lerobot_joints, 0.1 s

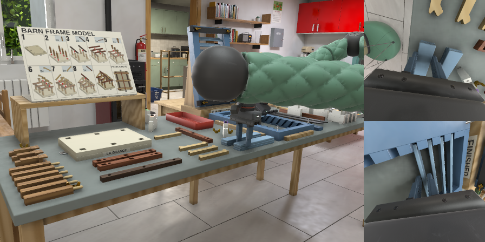R joints 108 22 -117 107 -118 64 5, 821 35 34, 57 1 -82, 82 1 57, 16. L joints 107 70 -112 130 90 -81 -29, 575 335 29, 0 0 -100, 100 2 0, 35. Torso joints 537. Base. Camera -177 1186 364, 78 -58 -23, -59 -80 3
{"right_j1.pos": 107.7, "right_j2.pos": 21.7, "right_j3.pos": -117.3, "right_j4.pos": 106.5, "right_j5.pos": -117.9, "right_j6.pos": 63.7, "right_j7.pos": 4.9, "right_grip.pos": 15, "left_j1.pos": 107.2, "left_j2.pos": 69.9, "left_j3.pos": -112.5, "left_j4.pos": 130.5, "left_j5.pos": 90.1, "left_j6.pos": -81.3, "left_j7.pos": -29.5, "left_grip.pos": 32, "t1.pos": 537.1, "forward.pos": 0.0, "left.pos": 0.0, "turn_left.pos": 0.0}

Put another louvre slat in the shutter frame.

{"right_j1.pos": 109.2, "right_j2.pos": 22.1, "right_j3.pos": -117.0, "right_j4.pos": 108.3, "right_j5.pos": -117.0, "right_j6.pos": 64.5, "right_j7.pos": 5.5, "right_grip.pos": 15, "left_j1.pos": 108.4, "left_j2.pos": 70.1, "left_j3.pos": -111.4, "left_j4.pos": 130.7, "left_j5.pos": 91.8, "left_j6.pos": -82.8, "left_j7.pos": -29.6, "left_grip.pos": 0, "t1.pos": 538.4, "forward.pos": 0.0, "left.pos": 0.0, "turn_left.pos": 0.0}
